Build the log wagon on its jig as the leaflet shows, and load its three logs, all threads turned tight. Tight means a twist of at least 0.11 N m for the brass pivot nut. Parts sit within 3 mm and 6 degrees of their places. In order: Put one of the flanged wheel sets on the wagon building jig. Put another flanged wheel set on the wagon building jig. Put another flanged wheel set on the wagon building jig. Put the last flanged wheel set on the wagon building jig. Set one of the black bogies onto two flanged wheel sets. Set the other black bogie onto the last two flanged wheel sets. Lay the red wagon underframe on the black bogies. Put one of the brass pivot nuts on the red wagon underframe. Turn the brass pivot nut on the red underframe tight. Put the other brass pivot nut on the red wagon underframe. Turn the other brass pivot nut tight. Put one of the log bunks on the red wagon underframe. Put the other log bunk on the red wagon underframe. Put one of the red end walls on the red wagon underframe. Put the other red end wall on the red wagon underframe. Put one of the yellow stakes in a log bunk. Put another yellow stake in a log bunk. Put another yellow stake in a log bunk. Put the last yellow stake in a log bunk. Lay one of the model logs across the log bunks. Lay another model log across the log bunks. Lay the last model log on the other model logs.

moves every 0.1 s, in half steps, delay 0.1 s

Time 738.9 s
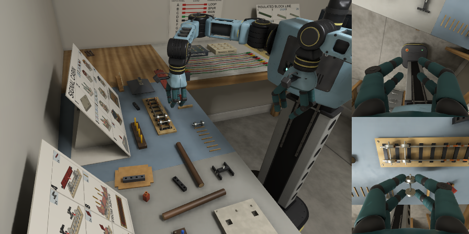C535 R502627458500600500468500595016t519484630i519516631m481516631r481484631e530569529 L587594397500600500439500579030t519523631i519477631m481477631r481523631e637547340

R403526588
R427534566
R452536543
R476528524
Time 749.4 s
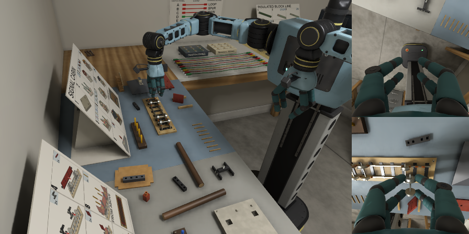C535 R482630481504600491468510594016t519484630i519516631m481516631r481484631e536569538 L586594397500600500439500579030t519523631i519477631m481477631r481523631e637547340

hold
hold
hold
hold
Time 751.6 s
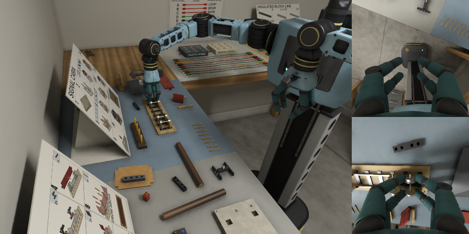C535 R479638484503600491468510594016t519484630i519516630m481516631r481484630e535571537 L587594397500600500439500579030t519523631i519477631m481477631r481523631e637547340

R503498500i501489496m501489496r501512496
Ri501489496m501489496r501512496
Ri502489496m502489496r502512495
Ri502489496m502489496r502512495
Ri502489496m502489496r502512495
Ri502489496m502489496r502512495
Ri502489496m502489496r502512495
Ri502489496m502489496r502512496
Ri502489496m502489496r502512496
R503502500i502489496m502489496r502512496
Ri502489496m502489496r502512495
R503504500i502489496m502489496r502512495
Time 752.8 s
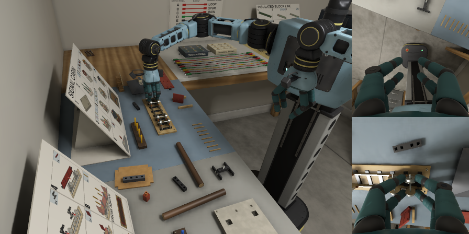C535 R479638484503600491468510594016t519484630i519516630m481516630r481484631e535571537 L586594397500600500439500579030t519523631i519477631m481477631r481523631e637547340

Ri502489496m502489496r502512495
Ri502489496m502489496r502512495
R503498500i502489496m502489496r502512495
Ri502489496m502489496r502512496
Ri502489496m502489496r502512496
Ri502489496m502489496r502512496
Ri502489496m502489496r502512495
Ri502489496m502489496r502512495
Rt500504499i501492497m501492497r501508497
Rt500501499i500498499m500498499r500502499
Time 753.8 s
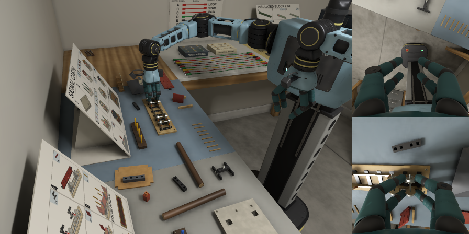C535 R479638484503600491468510594017t519484630i519516630m481516631r481484631e535571537 L586594397500600500439500579030t519523631i519477631m481477631r481523631e637547340

R502498501t500499500i500501500m500501500r500499500
Rt500497500i500503500m500503500r500497500
R502492501t500496500i500503500m500504500r500496500
R503484500i500503500m500503500r500497500
R505472497t500494500i500507500m500507500r500492500
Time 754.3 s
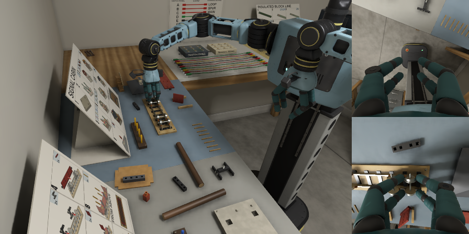C535 R479638484504600491468510594023t519480630i519519631m481520631r481481631e535571537 L586594397500600500439500579030t519523631i519477631m481477631r481523631e637547340

R512454486t500483500i500518500m500517500r500482500
R522440469502504501500t500484501m500516500
R542436436502514501500r500486500
R562442403502524501500i500506500m500506500
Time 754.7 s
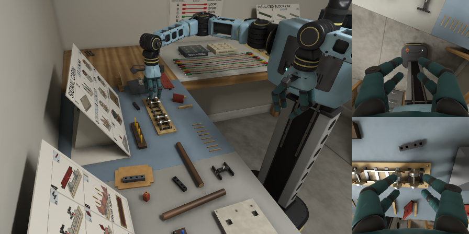C535 R481631481503600491469509595053t519465631i519534631m481534631r481466631e536570538 L586594397500600500439500579030t519523631i519477631m481477631r481523631e637547340

R576452378502538501500t500498500r500497500
R587464366503550500500
R589474360503560500500
R590480359503566500500m500501500e454500418
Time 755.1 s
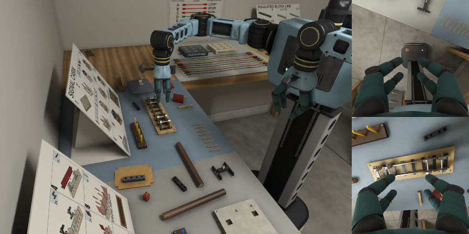C535 R492623462500600492490508599059t519462631i519538631m481537631r481462631e533569533 L587594397500600500439500579030t519523631i519477631m481477631r481523631e637547340

R590486359503568500500
R592490360503568500500
R593494359503568497500
R593500359503568497500
